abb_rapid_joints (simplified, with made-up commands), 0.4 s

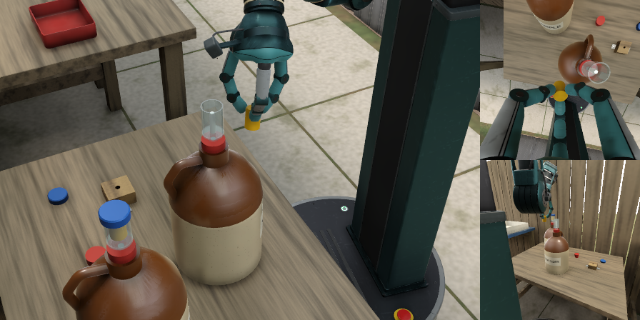R joints -29 -7 134 32 -90 136, 318 204 393, 14 11 -98, -14 -98 -13, 20, tips 0 -17 152, 16 9 152, -17 10 152. Torso joints 788. Base. Camera 554 992 1016, -19 -72 -67, -96 27 -1
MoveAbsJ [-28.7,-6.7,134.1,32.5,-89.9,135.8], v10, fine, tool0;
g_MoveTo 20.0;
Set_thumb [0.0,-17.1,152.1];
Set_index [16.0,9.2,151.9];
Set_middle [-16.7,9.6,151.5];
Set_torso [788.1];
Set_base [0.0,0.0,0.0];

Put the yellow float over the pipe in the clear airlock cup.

MoveAbsJ [-25.7,5.6,135.0,23.4,-105.2,152.9], v200, fine, tool0;
g_MoveTo 5.4;
Set_thumb [0.0,-9.2,148.7];
Set_index [6.1,2.9,146.8];
Set_middle [-7.4,4.1,146.8];
